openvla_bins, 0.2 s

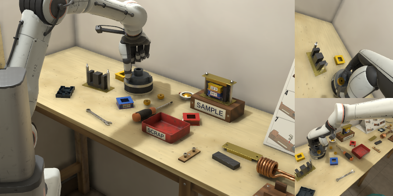R -70 -98 1844, -1 90 43, 4 -43 90, 18, tips 22 39 176, 21 95 178, 9 61 103, -14 57 92, -31 55 82. Base. Camera 799, 1 -90 -43

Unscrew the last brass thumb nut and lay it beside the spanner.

128 129 129 129 150 139 34 128 128 128 128 128 128 128 128 128 128 128 129 128 128 129 128 128 128
